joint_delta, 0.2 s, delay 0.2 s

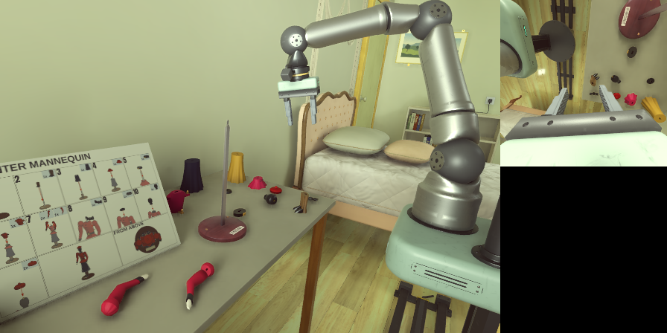R joints 51 25 77 103 -28 85 113, 446 37 348, -16 -15 -98, 97 16 -18, 60. Torso joints 469. Base. Camera 76 945 487, 49 -82 -29, -85 -53 7

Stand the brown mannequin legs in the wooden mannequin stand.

R469565488513428528384500
